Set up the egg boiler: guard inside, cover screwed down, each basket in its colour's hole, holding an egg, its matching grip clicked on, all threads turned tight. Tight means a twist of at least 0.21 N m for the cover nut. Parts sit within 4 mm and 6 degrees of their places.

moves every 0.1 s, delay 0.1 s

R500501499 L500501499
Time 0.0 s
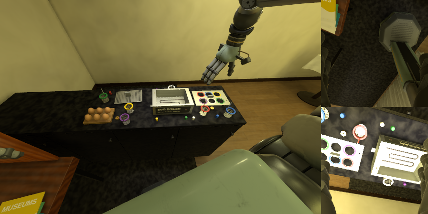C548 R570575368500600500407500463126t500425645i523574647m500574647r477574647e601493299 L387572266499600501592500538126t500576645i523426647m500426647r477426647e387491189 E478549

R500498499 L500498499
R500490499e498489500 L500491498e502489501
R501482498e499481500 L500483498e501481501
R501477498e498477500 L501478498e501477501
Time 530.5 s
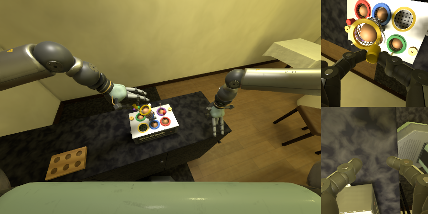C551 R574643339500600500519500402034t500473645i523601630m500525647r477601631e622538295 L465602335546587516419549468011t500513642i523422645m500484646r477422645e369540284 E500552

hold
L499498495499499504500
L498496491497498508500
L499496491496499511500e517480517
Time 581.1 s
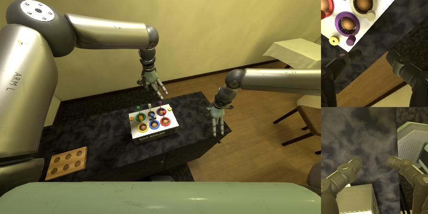C551 R574643339500600500519500402034t500473645i523601630m500525647r477601631e621538294 L483613373500600500417500556034t500526645i523399630m500475647r477398629e437520316 E500552

hold
L498501497m500501500
L495503490501505500500
L491506482501511500500m500501500e486492496
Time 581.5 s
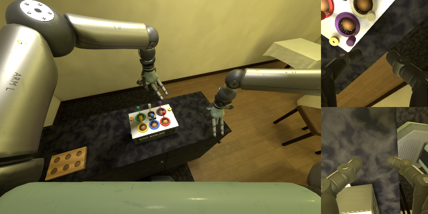C551 R574643339500600500519500402034t500473645i523601630m500525647r477601631e621538294 L483613372500600500418500557034t500526645i523399630m500475647r477398629e435520316 E500552

L486510471500515500500m500501500
L483512463500518500500
L480514456499519499500
L479514455499519499500
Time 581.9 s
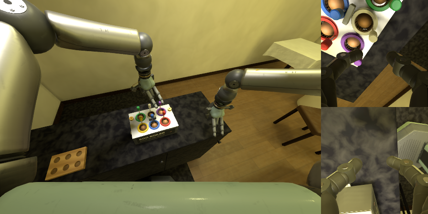C551 R574643339500600500519500402034t500473645i523601630m500525647r477601631e621538294 L477618359500600500434500575033t500526645i523399630m500476647r477398629e422517313 E500552

L481514458500519500500e474496491
L484513464500519500500e482495492
L488510472499517500500
L491506481499513500500
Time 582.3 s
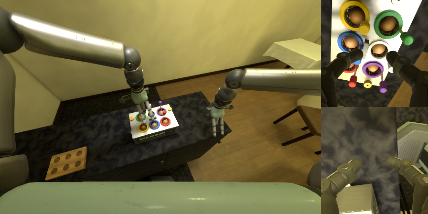C551 R575643339500600500519500402034t500473645i523601630m500525647r477601631e622538295 L470623343500600500458500591033t500526645i523399630m500476647r477398629e413515309 E500552

L496504490500507500500
L498502496500502500500
hold
hold
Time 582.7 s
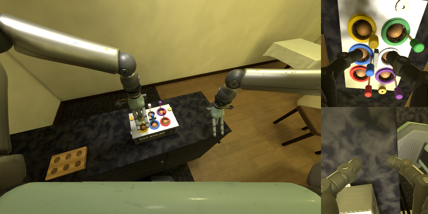C551 R574643339500600500519500402034t500473645i523601630m500525647r477601631e621538295 L469624339500600500466500594033t500526645i523399630m500476647r477398629e411515309 E500552

hold
hold
hold
L500501499
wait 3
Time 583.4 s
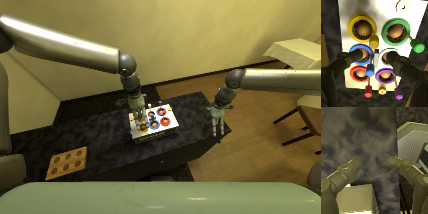C551 R574643339500600500519500402034t500473645i523601630m500525647r477601631e621538295 L469625339500600500466500594033t500526645i523399630m500476647r477398629e411515309 E500552

L500513499
L501524499500501500500t500498500m500502500
L500527499t500495500m500505500
L500524499t500495500m500505500
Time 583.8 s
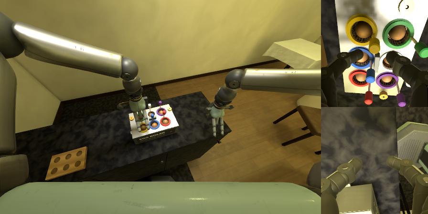C551 R574643339500600500519500402034t500473645i523601630m500525647r477601631e621538295 L469632339500600499467500594029t500525645i523399630m500478647r477398629e413520312 E500552

L500514499t500495500m500505500
Lt500495500m500505500
Lt500495500m500505500
Lt500495500m500505500
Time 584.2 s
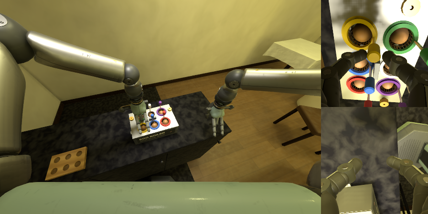C551 R574643339500600500519500402034t500473645i523601630m500525647r477601631e621538295 L470636339500600500467500594018t500519645i523399630m500483647r477398629e413523313 E500552

Lt500495500m500506500
Lt500498499i500499499m500504498
Lt500494497i500501501m500512495r500503503
Lt500489495i500504503m500518491r500506505
Lt500488495i500507506m500520491r500506505
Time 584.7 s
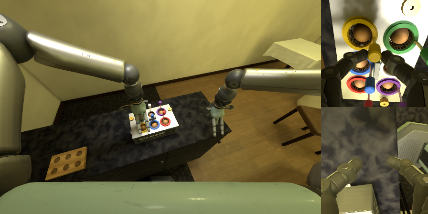C551 R574643339500600500519500402034t500473645i523601630m500525647r477601631e621538295 L470636339500600500467500594014t500517645i523400631m500485647r477399630e413523313 E500552

Lt500488495i500507505r500506505
Li500506505r500506505
Li500507505r500507505
Li500507504r500507505
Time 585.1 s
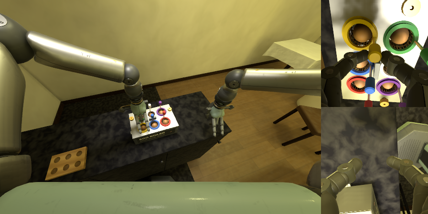C551 R574643339500600500519500402034t500473645i523601630m500525647r477601631e621538295 L470636339500600500467500594013t500516644i523407637m500486646r477406636e413523313 E500552

Li500504503r500505504
Li500503502r500505503
Lt500480490m500531483r500501500
L498498498t500469483i500499499m500544469r500497498
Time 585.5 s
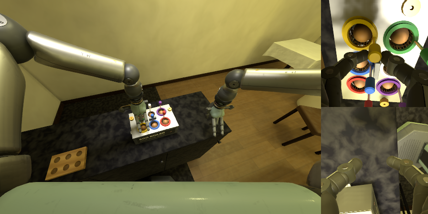C551 R574643339500600500519500402034t500473645i523601630m500525647r477601631e621538295 L470636339500600500467500594013t500516644i523413641m500486646r477414642e413523313 E500552

L498497497t500468481i500499499m500546466r500494496
L499499497t500468481i500501500r500495497
L499501498i500503502m500546465
L499503499t500471483i500505502m500544468r500499499
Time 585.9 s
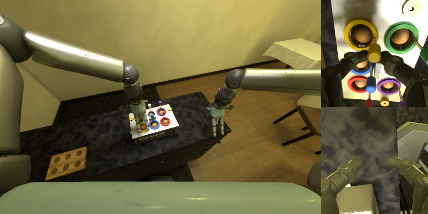C551 R574643339500600500519500402034t500473645i523601630m500525647r477601631e621538295 L469635338500600500467500594011t500515644i523413641m500486646r477413641e413522312 E500552

L499503499t500476488i500506503m500538476r500501500
Lt500482491i500506503m500531483r500503502
Lt500486494i500506503m500524488r500505503
Li500504501r500504502
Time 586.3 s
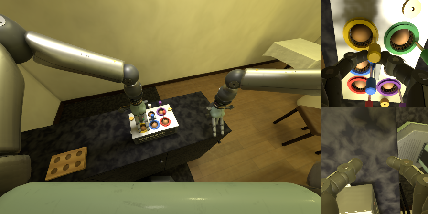C551 R574643339500600500519500402034t500473645i523601630m500525647r477601631e621538295 L469636338500600500467500594012t500515644i523420645m500486646r477413641e413523312 E500552

Li500501500r500500499
Lt500492497m500513495r500498499
Lt500499500i500498500m500501500r500498499
Lt500500499m500499500
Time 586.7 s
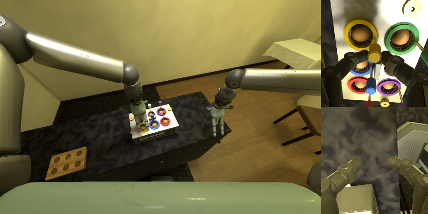C551 R574643339500600500519500402034t500473645i523601630m500525647r477601631e621538295 L469636338500600500467500594013t500516644i523422645m500486646r477414642e413523312 E500552

Lt500500499
Lt500501499m500500499r500499500
Lt500501500
Lt500505500i500498499m500496500r500499499
Lt500510501i500489494m500490500r500492495
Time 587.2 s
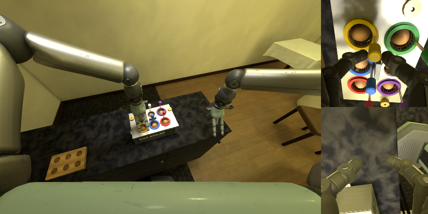C551 R574643339500600500519500402034t500473645i523601630m500525647r477601631e621538295 L469636338500600500467500594018t500519644i523421645m500483646r477414642e413523312 E500552

Li500484490m500492500
Lt500505500m500495500r500490493
Lt500502500i500491493r500491493
Li500490492r500493494
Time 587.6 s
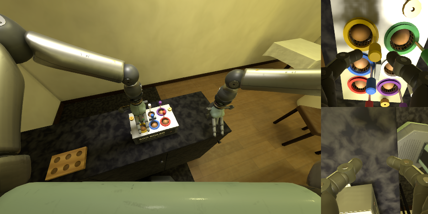C551 R574643339500600500519500402034t500473645i523601630m500525647r477601631e621538295 L469636338500600500467500594034t500527645i523406636m500475646r477403634e413523312 E500552

Lr500495495
Lr500496496
Lr500497498
Li500499499
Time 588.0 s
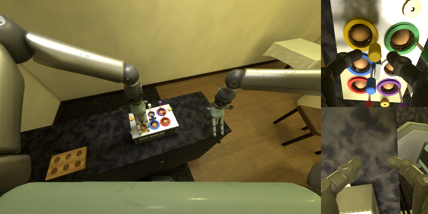C551 R574643339500600500519500402034t500473645i523601630m500525647r477601631e621538295 L469636338500600500467500594034t500527645i523398630m500475646r477401633e413523312 E500552

Lr500496496
hold
Lr500498498
hold
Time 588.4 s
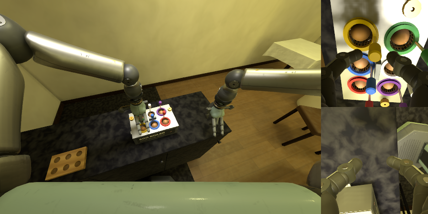C551 R574643339500600500519500402034t500473645i523601630m500525647r477601631e621538295 L469636338500600500467500594034t500527645i523398629m500475646r477397629e413523312 E500552

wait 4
L499496498
L498486498
L488481494e489484489
L473482487e472490484
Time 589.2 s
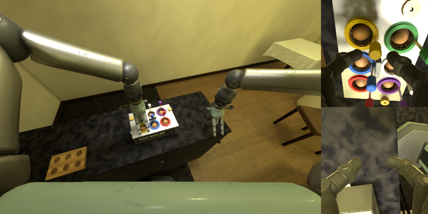C551 R574643339500600500519500402034t500473645i523601630m500525647r477601631e621538294 L469632338500600500467500594034t500527645i523398629m500475646r477397629e410519310 E500552

L461488482e458501480
L454495479
L451499478e453509473
L451500478e453514470
